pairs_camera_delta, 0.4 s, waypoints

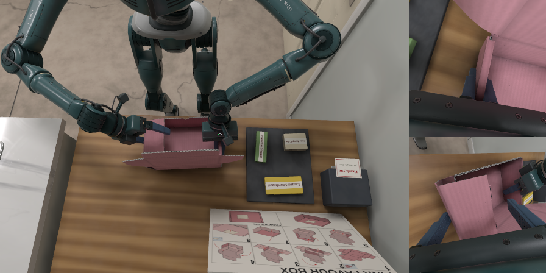R -163 -2 871, 66 22 72, 75 -25 -61, 108. L 51 51 928, 4 71 70, -100 5 1, 9. Base. Camera 920, -3 -32 -95

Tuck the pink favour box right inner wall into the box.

R: position x=+11 y=-1 z=-3 rotation rx=-0.2 ry=-1.4 rz=+0.5 grip=-1 | L: position x=+0 y=+1 z=+1 rotation rx=-0.4 ry=+0.1 rz=+0.0 grip=-9 | base forward=+0 left=+0 turn_left=+0.0
